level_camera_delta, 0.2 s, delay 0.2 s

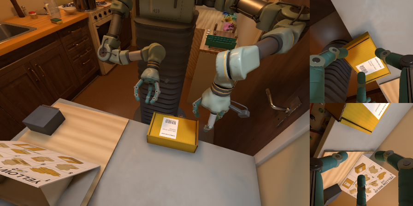R -29 488 493, -19 64 -74, -13 -77 -63, 59, tips 0 -38 146, 32 19 147, -33 19 147. L 207 437 337, 0 100 0, -26 0 -97, 59, tips 0 38 147, 32 -19 147, -32 -19 147. Base. Camera 649, 2 72 70, 100 -3 0

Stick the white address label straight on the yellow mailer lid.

R547525519520503494498t500501500i499500500m501500500 L500500500500500500499t500500500i500500500m499500500 B500500500
